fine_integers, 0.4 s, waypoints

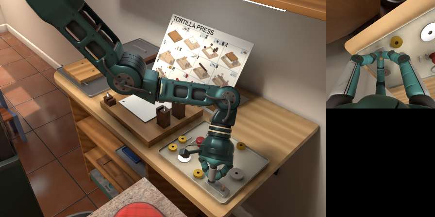R 395 -342 40, 1 0 -100, 80 60 1, 4, tips 0 -9 152, 10 6 152, -9 5 152. Base. Camera -37 -720 723, 45 65 -61, 82 -57 -1
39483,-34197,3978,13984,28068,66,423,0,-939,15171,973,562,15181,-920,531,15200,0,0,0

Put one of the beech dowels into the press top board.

40299,-33302,10321,13377,28389,114,0,0,423,14445,-828,-481,14052,893,-519,13970,-5,0,3
